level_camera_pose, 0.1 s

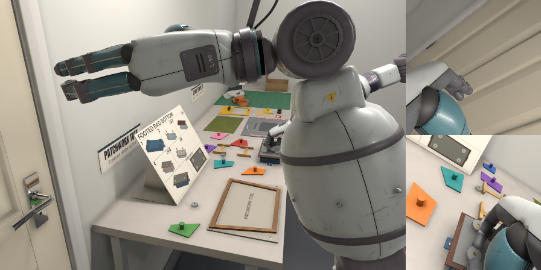R 344 588 1264, 0 100 -1, -91 0 42, 8, tips 23 38 132, 27 76 135, 9 56 79. L -120 48 420, -73 9 68, 66 -19 73, 119, tips 21 14 152, 30 -130 154, 6 -130 154. Base. Camera 636, 0 36 93, 100 1 0
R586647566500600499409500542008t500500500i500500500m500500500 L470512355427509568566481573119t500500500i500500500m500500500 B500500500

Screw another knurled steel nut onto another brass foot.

R586647566500600500424500565000t502506498i501494497m500499500
